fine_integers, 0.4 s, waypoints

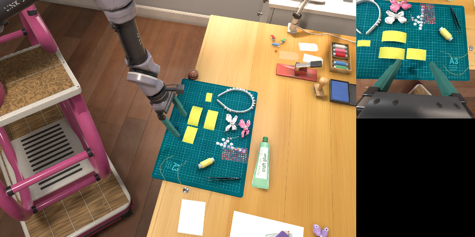R 479 446 54, 36 32 -88, 66 -75 0, 80. Camera 1060 72 1030, -50 31 -81, 52 85 1
47904,44591,5369,-26943,-10248,-6916,8000

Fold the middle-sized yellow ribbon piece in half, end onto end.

51977,45972,2883,-27284,-10307,-7251,8000
